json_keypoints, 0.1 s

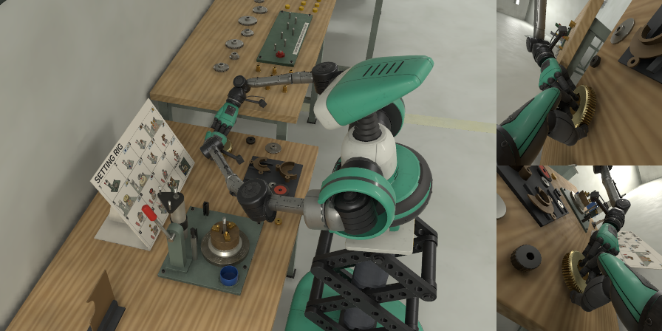R 598 -315 19, 33 24 -91, -9 97 22, 13, tips 14 26 124, 15 66 125, 7 43 72, -10 40 64, -21 39 57. L 598 -230 19, 34 -23 -91, 7 97 -22, 12, tips 14 -27 124, 15 -66 125, 6 -43 71, -10 -40 63, -21 -39 57. Base. Camera 87 1183 1321, 19 -71 -67, -96 -27 1
{"right": {"points": [559.4, -344.4, 129.0, 600.1, -331.4, 15.7, 596.9, -299.3, 23.1], "thumb": [14.3, 26.5, 123.9], "index": [14.8, 65.6, 125.0], "middle": [6.5, 43.3, 71.6], "ring": [-9.6, 40.2, 63.6], "little": [-21.2, 39.4, 57.4]}, "left": {"points": [556.8, -202.5, 128.4, 598.6, -214.5, 15.4, 596.4, -246.1, 22.6], "thumb": [14.4, -27.4, 123.7], "index": [14.9, -66.5, 125.1], "middle": [6.2, -43.4, 71.2], "ring": [-9.6, -40.3, 63.1], "little": [-20.8, -38.7, 57.4]}, "base": [0.0, 0.0, 0.000]}

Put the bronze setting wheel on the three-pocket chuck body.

{"right": {"points": [559.2, -344.4, 128.9, 599.2, -324.7, 17.0, 597.2, -305.0, 21.6], "thumb": [19.4, 63.1, 109.0], "index": [21.5, 30.7, 109.1], "middle": [6.5, 43.3, 68.9], "ring": [-9.6, 40.2, 61.1], "little": [-20.1, 40.4, 55.0]}, "left": {"points": [556.4, -202.5, 128.6, 597.8, -220.9, 17.0, 596.4, -240.4, 21.5], "thumb": [16.5, -40.5, 119.7], "index": [17.5, -51.6, 120.2], "middle": [6.2, -43.4, 68.5], "ring": [-9.6, -40.4, 60.5], "little": [-19.9, -39.7, 54.8]}, "base": [-0.1, 0.0, 0.000]}
